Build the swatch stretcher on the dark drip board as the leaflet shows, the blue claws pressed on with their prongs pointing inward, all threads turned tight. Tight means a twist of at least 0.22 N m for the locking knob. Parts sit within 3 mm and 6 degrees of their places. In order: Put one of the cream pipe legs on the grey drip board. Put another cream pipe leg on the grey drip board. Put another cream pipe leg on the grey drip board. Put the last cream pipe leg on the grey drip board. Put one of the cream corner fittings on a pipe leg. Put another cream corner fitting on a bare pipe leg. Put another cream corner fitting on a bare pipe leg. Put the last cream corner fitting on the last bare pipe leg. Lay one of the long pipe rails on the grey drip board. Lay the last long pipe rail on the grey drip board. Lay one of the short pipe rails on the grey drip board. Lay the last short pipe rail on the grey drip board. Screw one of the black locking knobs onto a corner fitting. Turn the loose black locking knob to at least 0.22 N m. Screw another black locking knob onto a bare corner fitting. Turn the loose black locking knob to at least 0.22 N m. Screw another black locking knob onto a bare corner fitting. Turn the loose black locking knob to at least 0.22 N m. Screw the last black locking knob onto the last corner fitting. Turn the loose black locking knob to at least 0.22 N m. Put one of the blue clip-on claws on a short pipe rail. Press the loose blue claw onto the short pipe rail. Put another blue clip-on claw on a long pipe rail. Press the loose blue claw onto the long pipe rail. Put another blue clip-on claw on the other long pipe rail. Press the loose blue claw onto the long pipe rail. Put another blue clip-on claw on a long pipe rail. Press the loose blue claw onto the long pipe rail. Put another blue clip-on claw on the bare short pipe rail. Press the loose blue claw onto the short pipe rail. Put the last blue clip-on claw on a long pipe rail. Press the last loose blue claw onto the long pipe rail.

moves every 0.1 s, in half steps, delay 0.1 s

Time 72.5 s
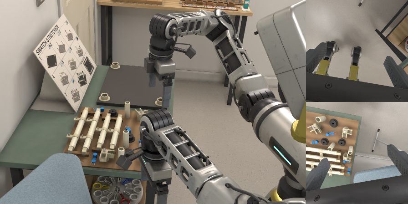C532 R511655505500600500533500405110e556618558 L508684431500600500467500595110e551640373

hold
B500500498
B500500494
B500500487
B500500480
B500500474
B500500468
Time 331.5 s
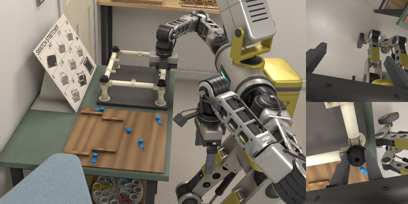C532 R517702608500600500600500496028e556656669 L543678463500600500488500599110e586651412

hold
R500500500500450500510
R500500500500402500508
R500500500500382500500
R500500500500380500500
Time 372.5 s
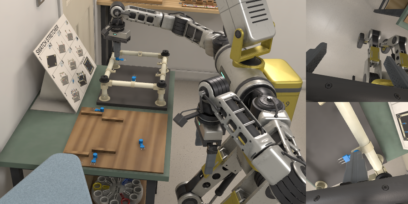C532 R467701663500600500406500534000e538659662 L543678463500600500488500599110e585653412

R500530500
R499536502
R499538502
R499540502
R499542502
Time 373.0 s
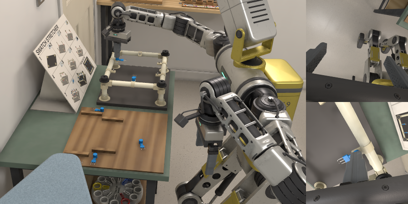C532 R467701663498600501406498534000e538659662 L543678462500600500488500599110e585652412

R499540502
R499528502
R499516502
R499504502
R499494502
R500494500
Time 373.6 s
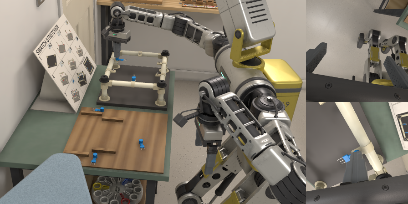C532 R467701663500600500406500533000e537659661 L543678463500600500488500599110e585653412

hold
R500498500
hold
R500496500
R501476498
R502458489
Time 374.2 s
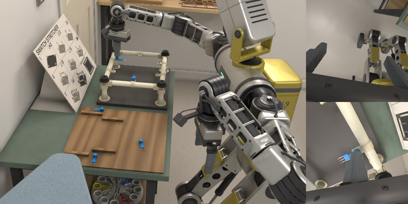C532 R467698663500600500406500533000e537659661 L543678463500600500488500599110e585653412

R511456453
R522468412501498498500
R530492389
R531512383498500499528
R533520381498500499500e500504500
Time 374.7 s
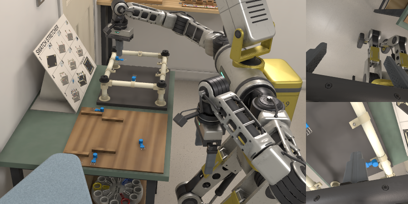C532 R472693641500600501405500533012e538658662 L543678463500600500488500599110e585653412

R534522379
R532522378498498499500
R534524379
R534522379
R534522379500498500500
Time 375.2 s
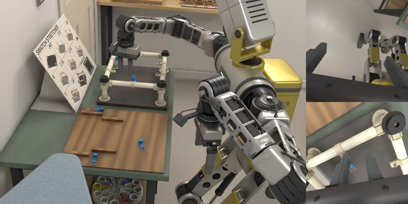C532 R481698609500600501405500532028e531661657 L543678463500600500488500599110e585652412

R531522380
R531520380498498499500e443510448
R533520381
R533520381e441502429
R533520381e442496423
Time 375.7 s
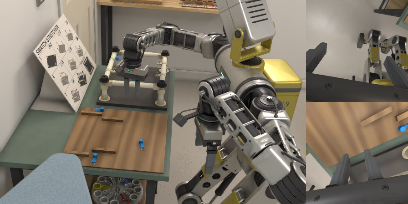C532 R491704573501600501405500530028e515664642 L543678463500600500488500599110e585653412

R531520380e444498413
R530524382500498500500e451514405
R531530387e460522402
R526544406e474524417
R520560430
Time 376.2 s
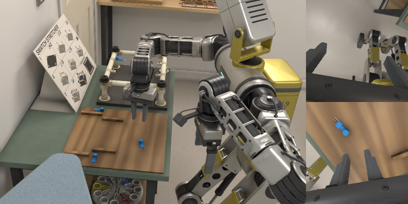C532 R498712547501600501404500529028e504667617 L543678463500600500488500599110e585653412

R509556463497500501500
R503542488
R500522500
hold
hold
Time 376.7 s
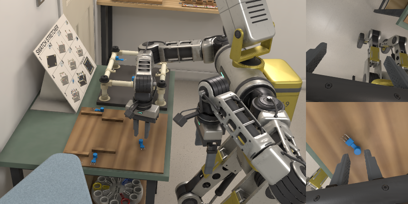C532 R499721542500600500404500529028e503672613 L543678463500600500488500599110e585653412

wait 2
R500514500
R499528502
R499532502
R498524499
R498514499
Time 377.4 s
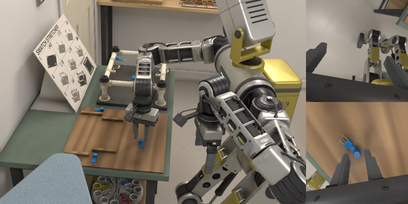C532 R499726542501600500404500529028e504674614 L543678463500600500488500599110e585653412

R500506500
hold
R500502500500500500472
hold
hold
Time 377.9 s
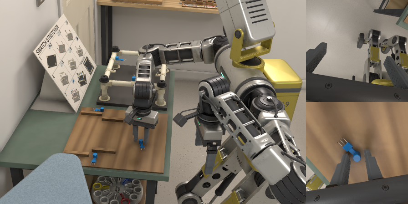C532 R499727542500600500404500529014e504675614 L543678463500600500488500599110e585653412

hold
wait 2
R501480506
R503460518500504500500
R508448550500520500500
R512446583500536500500
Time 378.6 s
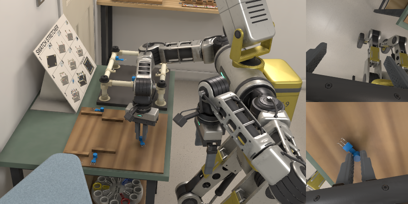C532 R499722545500600500405500532014e505672619 L543678463500600500488500599110e585653412

R515448604500550500500
R516452609501560498500
R518454611501570498500
R518456611503576499500
R517456612503578499500
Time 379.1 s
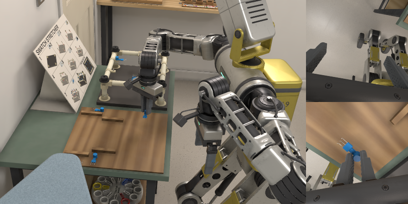C532 R503709572500600499435500576014e518665645 L543678463500600500488500599110e585653412

R517456612501580498500
R518454613500582500500
R517454612500582500500
R517456612501578498500
R517456612501572498500
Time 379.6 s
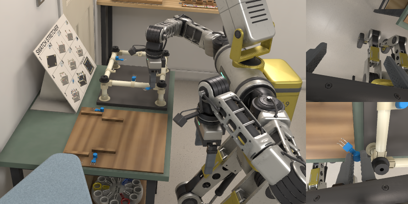C532 R508697602500600499503501600014e545657665 L543678463500600500488500599110e585653412

R517458612503566499500
R517466608503560499500
R513492591500546500500
R511520569500532500500
R506536539501516498500
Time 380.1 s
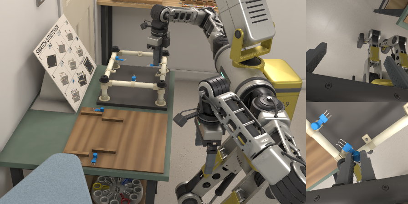C532 R512690629500600499554501584014e571652671 L543678463500600500488500599110e585653412

R501534513
R500522500502500501500
hold
R500500500
hold
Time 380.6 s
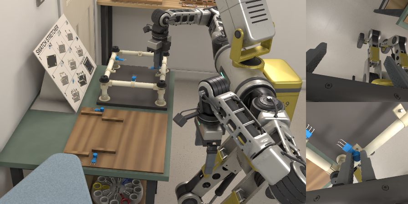C532 R513696633500600500558500582014e573652671 L543678463500600500488500599110e585653412

hold
hold
R501500498498510499500
R502502497498520499500e501508503
R501508498500516500500
R500516500
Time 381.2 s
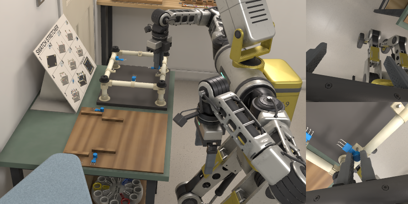C532 R513696632500600500565500576014e573653671 L543678463500600500488500599110e585653412

R500520500
R500520500
R500518500
R500516500
R500512500
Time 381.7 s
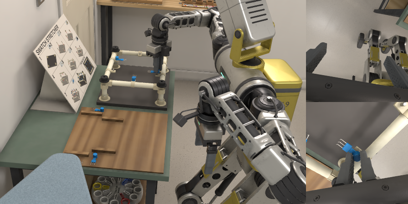C532 R513701632500600500565500576014e573652671 L543678463500600500488500599110e585653412

R500510500
hold
hold
hold
R501500498500500500510
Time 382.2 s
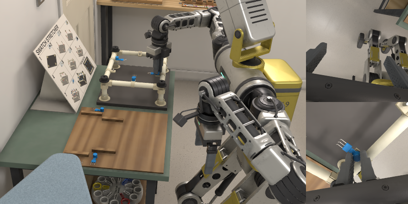C532 R513703632500600500565500576014e574652671 L543678463500600500488500599110e585653412

R500500500500500500506
R500500500
hold
R500496500
R500488500
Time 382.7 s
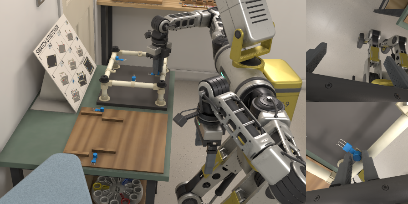C532 R513702632500600500565500576020e574652671 L543678463500600500488500599110e585653412

R500484500
R500486500
R500492500
hold
hold
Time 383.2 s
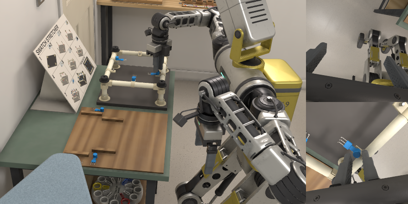C532 R513700632500600500565500576020e573652671 L543678463500600500488500599110e585653412

R500500500500500500480
hold
hold
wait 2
R500504500
R500508500
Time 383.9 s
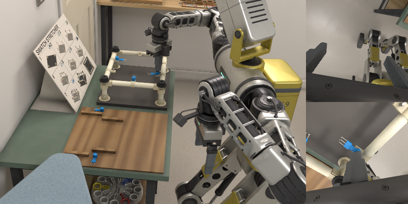C532 R513700632500600500565500576000e573652671 L543678463500600500488500599110e585653412

R500510500
R500508500
hold
hold
R500504500500506500500
R500506500500512500500
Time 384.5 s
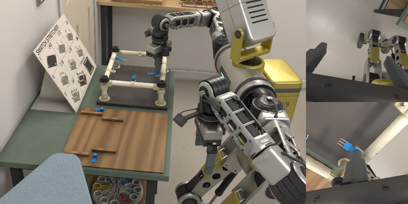C532 R513701632500600500565500576000e573652671 L543678463500600500488500599110e585653412

R500510500500510500500
R500516500
R502522501
R502526501
R502528501
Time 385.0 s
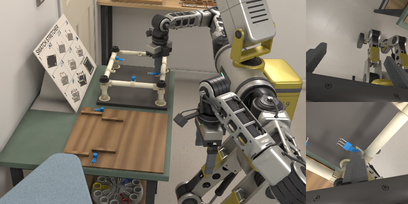C532 R513701632499600500570501572000e574652671 L543678462500600500488500599110e585653412

R502530501
hold
R502528501
R502520501
R502510501
R502502501
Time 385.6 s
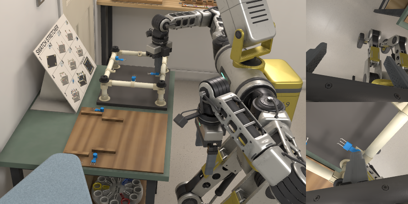C532 R513701632500600500569500572000e574652671 L543678462500600500488500599110e585653412

R502494501
R500492500
hold
hold
hold
R498476499
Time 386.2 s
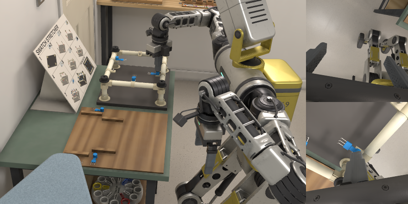C532 R513700632500600500570500572000e574652671 L543678463500600500488500599110e585653412

R492456495500502500500
R459460472500508500500
R424478445500516500528
R404500430500524500500
R399518427500530500500e371520461
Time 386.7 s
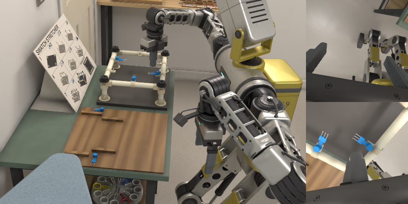C532 R502692624500600500575500566018e553656668 L543678463500600500488500599110e585653412

R399528427500534500500
R399528427500538500500
R399530427500540500500
R399532427500540500500
R403542429501536503500
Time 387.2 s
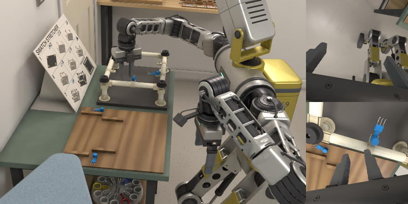C532 R473700603501600500594499534028e523661651 L543678463500600500488500599110e584653412

R408554435501534503500
R433572453499528502500
R460584473499520502500
R482572491501512503500
R494548498
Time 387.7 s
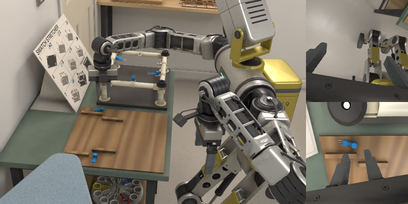C532 R458716592501600500599499514028e513668637 L543678463500600500488500599110e584653412

R499524502
hold
R501502503500500500500
hold
hold
hold
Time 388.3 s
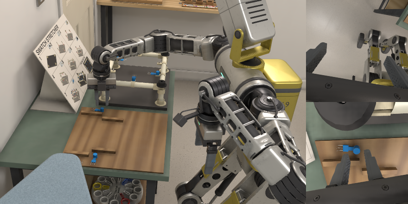C532 R458721592500600500599500512028e513669638 L543678463500600500488500599110e584653412

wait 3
R499514502
R498528503
R499532502
R500524500
R500514500
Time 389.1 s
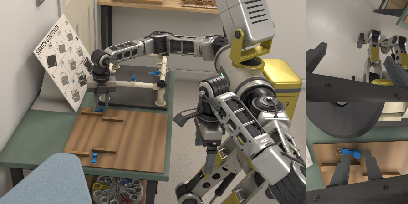C532 R457726592500600500599500512028e514671637 L543678463500600500488500599110e585653412

R500506500
hold
hold
R500500500500500500472
hold
